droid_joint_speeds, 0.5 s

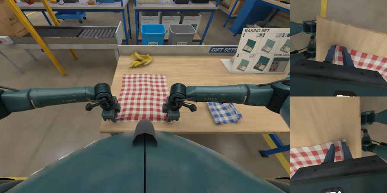R joints 70 38 -99 109 -113 75 -13, 379 -128 14, 0 1 -100, -100 3 0, 24. L joints 67 44 -96 110 -114 75 -20, 381 164 14, 0 -1 -100, 100 0 0, 26. Torso joints 423. Base. Head 0 52. Camera 104 0 545, 62 0 -78, 0 -100 0

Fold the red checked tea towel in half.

[0.01, -0.01, 0.01, -0.04, 0.02, 0.00, -0.03, 0.87, 0.01, -0.02, 0.01, -0.05, 0.02, 0.00, -0.04, 0.87, 0.000, 0.000, 0.000, 0.000, 0.00, 0.00]
